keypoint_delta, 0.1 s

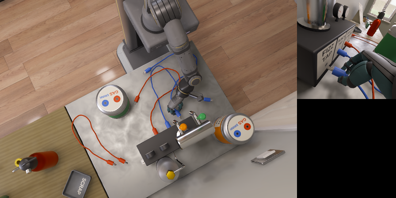R 132 1083 125, 20 91 -37, -89 1 -46, 12, tips 12 24 104, 18 50 106, 3 47 105. Base. Camera 1146, 0 99 17, 100 0 0

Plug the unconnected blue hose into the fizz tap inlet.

R502499499485501494506500507t502514496i499491497m500496498 B500500500
